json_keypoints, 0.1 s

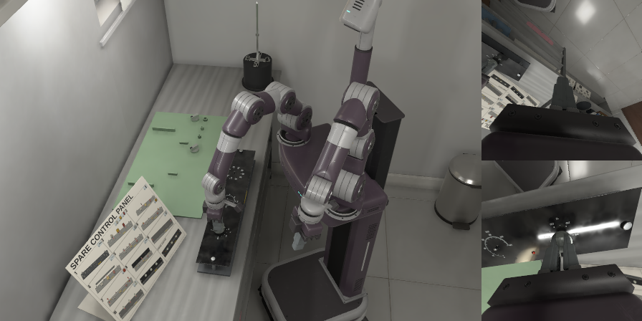R 441 -1 923, -1 -1 -100, 51 86 -1, 12. L 291 330 1145, 21 0 -98, 1 100 0, 0. Base. Camera 712 1081 2309, -23 -68 -69, -94 35 -3
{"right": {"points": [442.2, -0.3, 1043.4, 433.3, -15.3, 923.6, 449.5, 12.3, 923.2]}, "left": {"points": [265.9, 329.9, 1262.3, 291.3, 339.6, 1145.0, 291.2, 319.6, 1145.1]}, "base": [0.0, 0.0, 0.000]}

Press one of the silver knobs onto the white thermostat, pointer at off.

{"right": {"points": [442.8, -0.1, 1043.1, 436.8, -10.1, 923.3, 447.0, 7.3, 923.0]}, "left": {"points": [266.3, 329.9, 1262.1, 291.8, 339.7, 1144.9, 291.7, 319.7, 1144.9]}, "base": [0.0, -0.1, 0.000]}
